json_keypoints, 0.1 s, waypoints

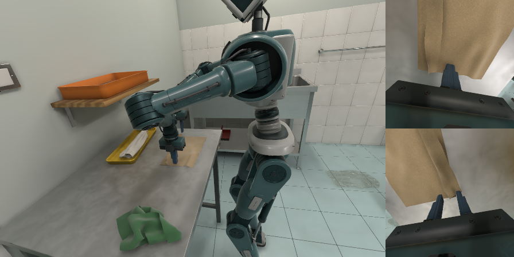R 442 -130 877, 0 1 -100, 100 -2 0, 32. L 380 116 838, 0 0 -100, -100 1 0, 0. Base. Camera 66 767 1330, 28 -86 -42, -96 -26 -10
{"right": {"points": [441.0, -131.1, 997.2, 415.6, -129.7, 877.1, 467.5, -131.0, 877.3]}, "left": {"points": [379.8, 116.1, 957.7, 370.1, 116.3, 837.7, 390.1, 116.0, 837.7]}, "base": [0.0, 0.0, 0.000]}

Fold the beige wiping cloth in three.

{"right": {"points": [440.0, -131.4, 997.2, 415.6, -129.9, 876.9, 467.5, -131.1, 877.5]}, "left": {"points": [382.8, 115.2, 974.7, 353.9, 115.4, 854.4, 413.9, 114.7, 855.0]}, "base": [-0.2, -0.3, 0.000]}
